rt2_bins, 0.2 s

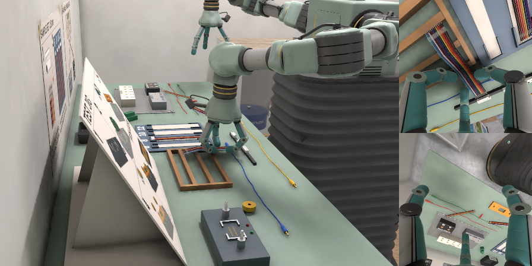R 366 -412 169, 0 0 -100, 0 100 0, 142, tips 0 -82 147, 71 41 147, -71 41 147. L 484 232 14, 2 -5 -100, 0 -100 5, 34, tips 0 27 133, 19 -14 131, -20 -14 131. Base. Camera 766 1240 446, -21 -92 -35, -98 21 3

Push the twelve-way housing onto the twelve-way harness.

0 128 128 128 128 128 128 0 128 128 128 128 128 128 128 128 128 128 128 128 128 128 128 222 128 128 128 128 128 128 128 128 128 128 128 128
